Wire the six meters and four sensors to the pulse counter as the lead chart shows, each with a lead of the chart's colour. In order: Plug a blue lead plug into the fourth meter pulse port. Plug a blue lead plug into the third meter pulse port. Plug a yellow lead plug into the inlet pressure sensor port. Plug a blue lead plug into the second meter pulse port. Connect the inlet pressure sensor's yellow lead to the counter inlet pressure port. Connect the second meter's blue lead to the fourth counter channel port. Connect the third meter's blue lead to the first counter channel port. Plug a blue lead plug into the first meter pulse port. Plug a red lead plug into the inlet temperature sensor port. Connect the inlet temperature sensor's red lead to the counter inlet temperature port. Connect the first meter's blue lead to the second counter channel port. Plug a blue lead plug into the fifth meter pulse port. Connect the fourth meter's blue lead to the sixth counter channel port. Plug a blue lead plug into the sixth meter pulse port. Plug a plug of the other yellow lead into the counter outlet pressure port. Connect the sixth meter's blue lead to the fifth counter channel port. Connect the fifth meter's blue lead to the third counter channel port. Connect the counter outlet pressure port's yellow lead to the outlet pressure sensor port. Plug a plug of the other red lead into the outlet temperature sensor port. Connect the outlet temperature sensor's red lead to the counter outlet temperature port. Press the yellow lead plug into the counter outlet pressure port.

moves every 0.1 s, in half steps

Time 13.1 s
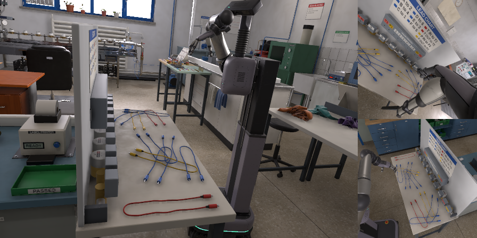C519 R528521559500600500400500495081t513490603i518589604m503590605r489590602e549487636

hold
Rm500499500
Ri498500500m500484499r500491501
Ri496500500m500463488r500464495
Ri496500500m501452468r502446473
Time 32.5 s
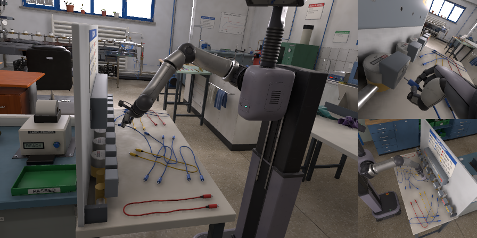C519 R444611523456589491481500598002t516528590i516547592m505539552r492537546e511520535

hold
hold
R504498498500496500500
R502500498500494500500
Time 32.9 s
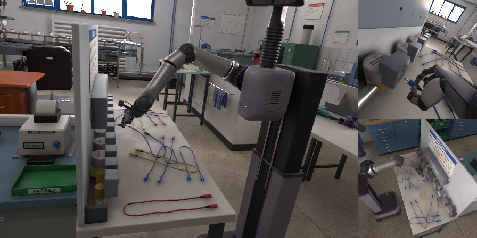C519 R444611523456589491480500598002t516528590i517547592m505539552r492537546e511520535

R498500496
R492498495
R485498493
R485498493
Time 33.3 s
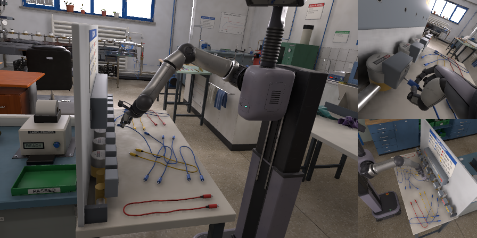C519 R442612523456589490478500598002t516528590i517547592m505539552r492537546e510521535

R490498495
Rt501513494i502487491m500499501r500499501
Rt501515492i502485489
Rt502517491i503483488
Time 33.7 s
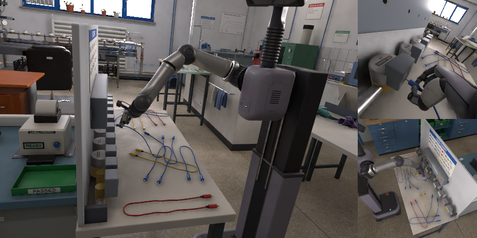C519 R441612523456589490479500598002t516528590i515547592m505538552r492536547e510522535

R498498498t502519490i504482487
Rt503522486i505479483
R494496496t503523485i505478482
R490494495
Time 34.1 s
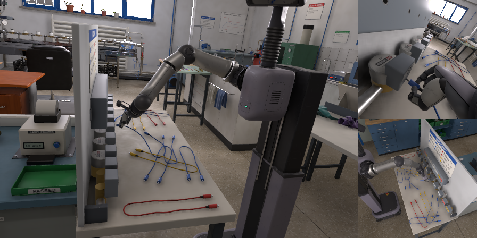C519 R441612523456589490479500598001t515529590i515547592m505538553r492536547e510522535

R485492493
R481494491
R481496491
R481494489
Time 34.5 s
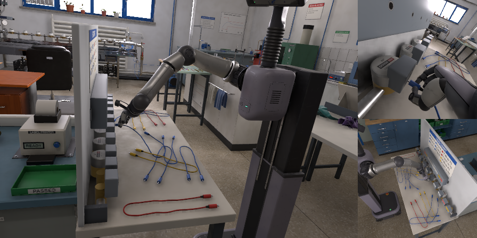C519 R440611522456589490479500598001t514529590i515548592m505538553r492536547e510523534

R481496489i506478481
R481496489
R483498489
R489496491
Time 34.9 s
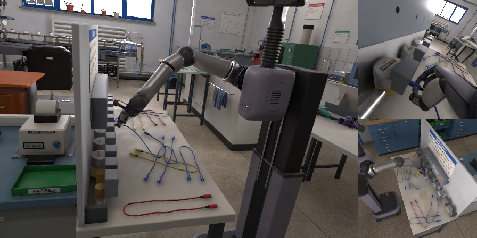C519 R438611522456589490479500598000t513530590i515548592m505538553r492536547e510524534

R496496494
R502496498
R506496500
R510496501
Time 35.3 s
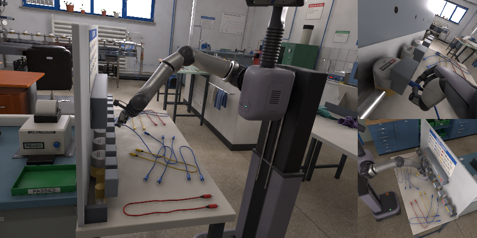C519 R438611522456589490479500598001t514529590i515547592m505538553r492536547e510523535

hold
R508496499
hold
hold
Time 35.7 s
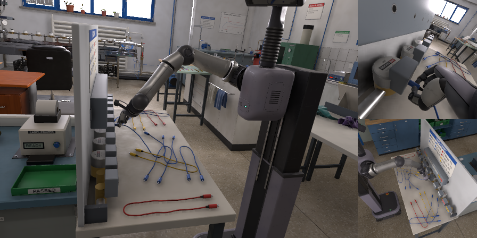C519 R439611522456589490478500598001t515529590i515547592m505538553r492536547e510522535

R504496500t502513493i503487491
Rt499500500i500499500
Rt500498500i500501500
R504496498t500497500i500503500
R504492498t500497499i500504499
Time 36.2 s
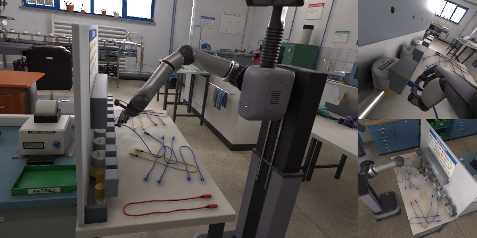C519 R439611523456589490478500598004t515527591i515549593m505538553r492536547e510522535

R506486500t500493499i499509499m500499502r500499502
R512472501500506502500t500495500m500500505r500499504
R518458503500516502500t500497500i499505499m500500506r500499504
R526446502500528502500i500501500m500500505r500499505
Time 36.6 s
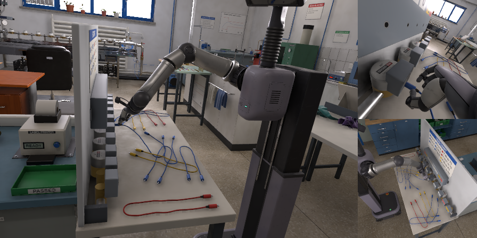C519 R440607523455589492482500598014t515521590i514557592m505537557r492535550e511519536

R532444502500536502500m500500505r500499504
R540454501500542502500r500499504
R548468501500544502500m500500503
R554488500502546502500
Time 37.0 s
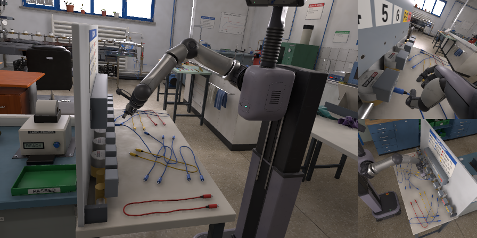C519 R445599524453588501503500600013t515522590i514557592m505537561r492534555e513515534

R558502500502546502500e502502476
R560514500502546502500e500508476
R562518500500546502500
R562520500500546502500
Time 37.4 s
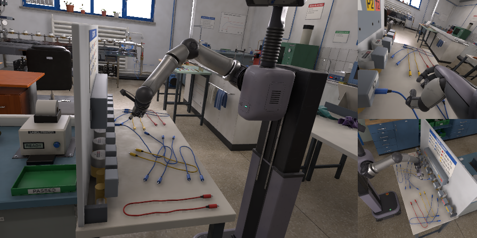C519 R457600524455588516534500594013t515522590i514557592m505537562r492534555e513515531

R562522500500546502500
R562522500502544500500
R562520500502544500500
R562520502502544500500
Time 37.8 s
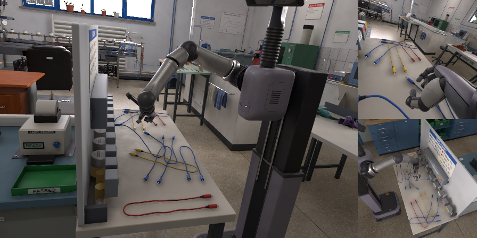C519 R468604525460587529559500581013t515522590i514557592m505537562r492534555e512518529

R562520502502546502500
R562520502502546502500
R560522502502546502500
R560520502502546502500
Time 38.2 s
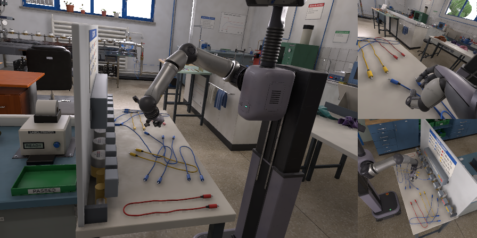C519 R479608526469586540579500561013t515522590i514557592m505537562r492534555e511520530

R560520500502544500500
R556518500502544500500
R550518500502544500500
R540518501502546502500
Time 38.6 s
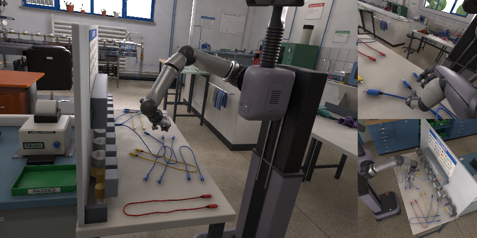C519 R489612526481585548593500537013t515522590i514557592m505537562r492534555e510523532

R530522500502546502500
R518522499502542500500
R510520499500538500500
R506516500500526500500
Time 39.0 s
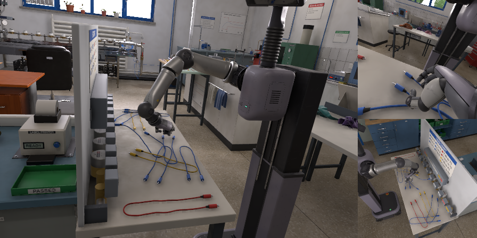C519 R494616526494585553599500511013t515522590i514557592m505537562r492534555e509527534

R504510500
hold
hold
hold
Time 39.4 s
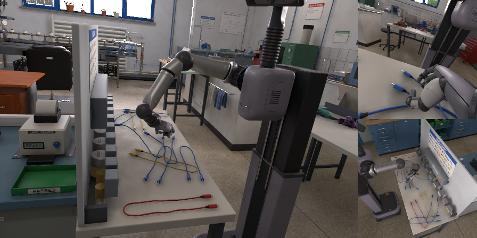C519 R494617526497585553600500506013t515522590i514557592m505537562r492534555e509529535

R499506510
R498516522
R496528532
R497534536
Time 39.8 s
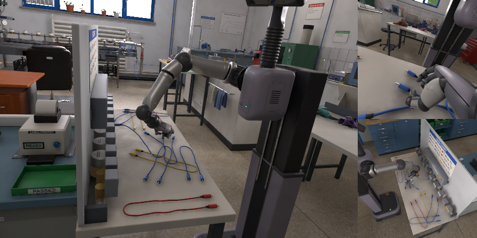C519 R493621531497585553600500506013t515522590i514557592m505537562r492534555e508531536

R496534532500500500500
R500530524t500504500i500496500
R501524512t500505500i500495500
R502516504i500495500
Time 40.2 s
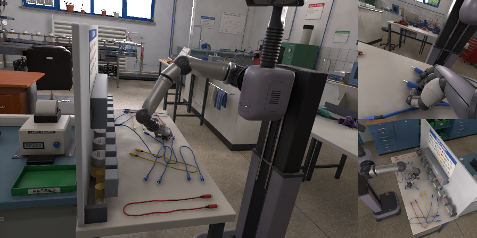C519 R493626535497585553600500505008t515525590i515554592m505537562r492534555e507535538

R502508500i501495500
Ri501495500
Rt500501500i501495500
Rt500502500i501495500
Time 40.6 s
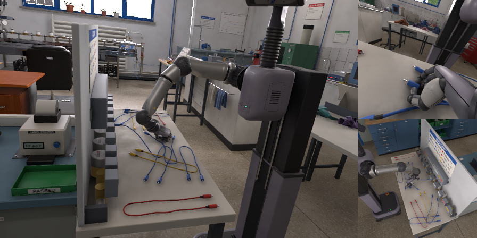C519 R493627535497585553600500505004t515526590i515549592m505537562r492534555e507536538

Rt500501499i500497498
Rt501508496i501492495m500500498r500500498
R502494498t502514492i503487490m500500497
R502488498t502515492i503487491r500500497e502488496
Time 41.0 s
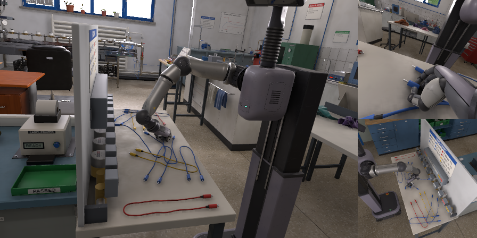C519 R493626535497585553600500505002t515527590i516547591m505537560r492534554e507535538

R502476498t502516492i503485491m500500497
R502464500m500500497r500500498
R502454500r500500498
R502448500t502516491m500500497r500500498
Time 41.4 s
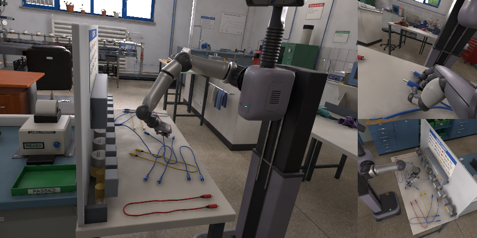C519 R493620535497585553600500506002t515528590i516546591m506537557r492534551e508531538

R502454498
R502464498m500500498r500500498
R502478500m500500498r500501498
hold
